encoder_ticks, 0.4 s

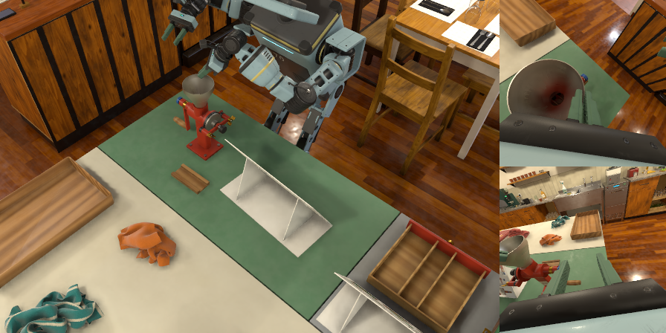R joints 134 78 -77 137 -119 66 57, 500 -294 364, 91 16 -40, 17 -99 0, 51. L joints 119 12 -56 88 -102 87 19, 554 -53 352, 35 -53 -77, -82 -57 2, 5. Torso joints 399. Base. Camera 1479 1058 1501, -47 -44 -76, -68 73 0
3571,2939,1175,3607,693,2796,2700,51,3405,2187,1411,3053,889,3033,2260,5,399,0,0,2048

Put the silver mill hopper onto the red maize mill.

3571,2939,1175,3607,693,2796,2700,51,3391,2194,1405,3069,881,3026,2264,0,399,0,0,2048
